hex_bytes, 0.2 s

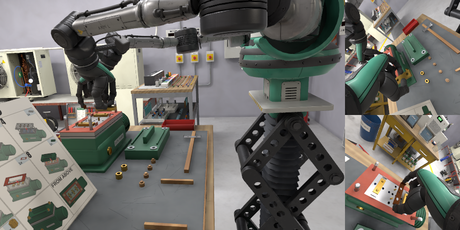R -282 173 819, 0 100 1, -99 0 15, 44, tips 15 7 125, 15 87 125, 6 45 63, -10 42 56, -22 42 51. L -186 150 631, -6 100 1, -15 0 -99, 6, tips 18 -32 107, 19 -60 109, 7 -45 62, -10 -42 56, -22 -41 51. Base. Camera 374, -2 27 96, 100 6 0

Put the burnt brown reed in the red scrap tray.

6F86F8705800800800B298008008008008008008007FF7F3800800800800800800800800800800800800FFF800800800800800800800800800800800800800800800800800800
